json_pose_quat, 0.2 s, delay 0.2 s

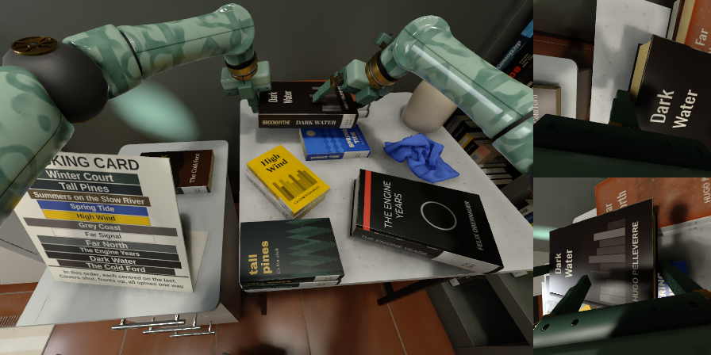R 752 -92 866, 36 46 -81, 32 -88 -36, 110. L 739 120 838, 26 -13 -96, 12 -98 16, 0. Base. Head 9 52. Camera 225 11 1190, 61 9 -78, 15 -99 0
{"right": {"position": [0.752, -0.092, 0.866], "rotation": [0.218, -0.943, -0.121, -0.219], "gripper": 0.110}, "left": {"position": [0.739, 0.120, 0.838], "rotation": [0.074, 0.987, 0.069, 0.126], "gripper": 0.000}, "base": [0.000, 0.000, 0.000], "head": [0.150, 0.900]}

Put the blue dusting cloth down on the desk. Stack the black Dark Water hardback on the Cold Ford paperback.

{"right": {"position": [0.748, -0.078, 0.870], "rotation": [0.240, -0.936, -0.132, -0.219]}, "left": {"position": [0.738, 0.108, 0.843], "rotation": [0.093, 0.985, 0.068, 0.128]}, "base": [-0.003, 0.010, -0.006]}
